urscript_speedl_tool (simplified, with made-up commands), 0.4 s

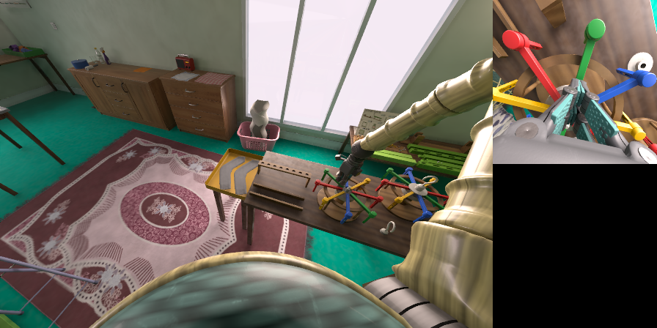R 516 714 561, 0 100 1, 91 -1 41, 0. Base. Head -8 46. Camera 871, 0 72 69, 100 0 0

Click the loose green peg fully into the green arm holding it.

speedl(in_tool([0.000, -0.001, 0.015, 0.00, 0.00, 0.00]), a=5)
rq_move(255)
set_base([0.000, 0.000, 0.000])
set_head([0.00, 0.00])
